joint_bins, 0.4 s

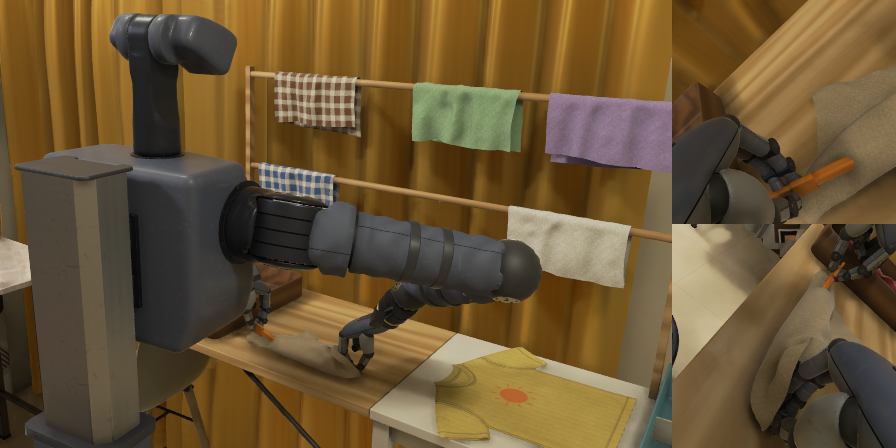R joints 73 63 -106 111 102 -36 -53, 402 -191 14, 0 0 -100, 8 100 0, 0, tips 16 44 122, 23 57 124, 6 54 124, -10 43 56, -22 42 51. L joints 66 39 -100 126 23 -77 86, 426 75 42, 0 0 -100, -98 20 0, 1, tips 16 -40 124, 24 -56 125, 6 -56 124, -10 -42 60, -21 -40 54. Torso joints 703. Base. Camera -715 -689 680, 86 43 -28, 46 -89 4

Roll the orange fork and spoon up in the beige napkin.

128 128 128 128 128 128 128 0 128 128 128 128 128 128 128 128 128 128 128 128 128 128 128 128 130 128 128 128 129 127 0 128 127 128 128 129 128 128 129 128 128 128 126 128 127 126 128 128 128 128
